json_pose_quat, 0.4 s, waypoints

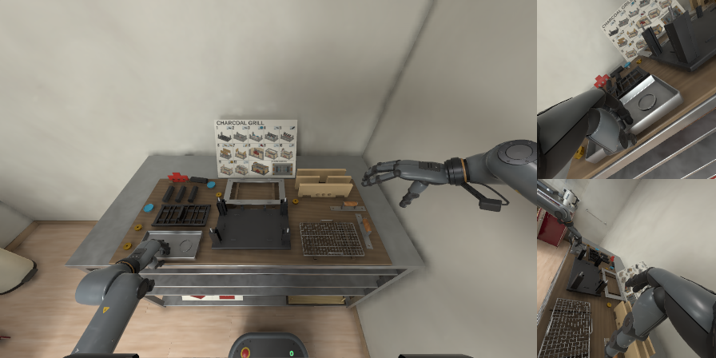R 468 -334 303, 15 26 -95, 48 82 30, 96, tips 17 -13 122, 29 106 123, 6 107 125, -18 107 121. L 387 379 39, 18 1 -98, -98 0 -18, 16, tips 17 -30 124, 25 -63 125, 6 -63 124, -13 -40 67. Base. Head 0 45. Camera 131 0 693, 71 0 -71, 0 -100 0
{"right": {"position": [0.468, -0.334, 0.303], "rotation": [0.038, 0.258, 0.954, 0.148], "gripper": 0.096, "thumb": [0.017, -0.013, 0.122], "index": [0.029, 0.106, 0.123], "middle": [0.006, 0.107, 0.125], "ring": [-0.018, 0.107, 0.121]}, "left": {"position": [0.387, 0.379, 0.039], "rotation": [0.065, -0.705, 0.704, -0.060], "gripper": 0.016, "thumb": [0.017, -0.030, 0.124], "index": [0.025, -0.063, 0.125], "middle": [0.006, -0.063, 0.124], "ring": [-0.013, -0.040, 0.067]}, "base": [0.000, 0.000, 0.000], "head": [0.001, 0.787]}

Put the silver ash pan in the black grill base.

{"left": {"position": [0.387, 0.378, 0.037], "gripper": 0.007, "thumb": [0.017, -0.036, 0.124], "index": [0.025, -0.058, 0.125], "middle": [0.006, -0.059, 0.124], "ring": [-0.013, -0.041, 0.067]}, "head": [0.002, 0.789]}
